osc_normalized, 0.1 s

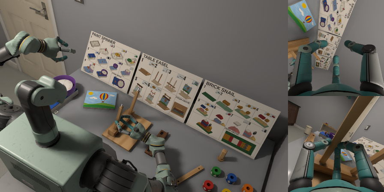R 467 36 150, 3 98 21, 100 -4 1, 13, tips 0 -22 146, 6 9 142, -6 9 142. L 502 357 444, 81 -13 -57, 49 69 53, 51, tips 0 34 146, 29 -17 147, -29 -17 146. Camera -224 -400 1129, 65 29 -70, 46 -88 7

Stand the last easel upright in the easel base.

[-0.005, 0.000, -0.009, 0.000, 0.000, 0.000, 1.00, 0.000, 0.000, 0.000, 0.000, 0.000, 0.000, 0.000, 0.000, 0.000, 0.000, 0.000, 0.000, 0.000, 0.000, 0.000, 0.28, 0.000, 0.000, 0.000, 0.000, 0.000, 0.000, 0.000, 0.000, 0.000]
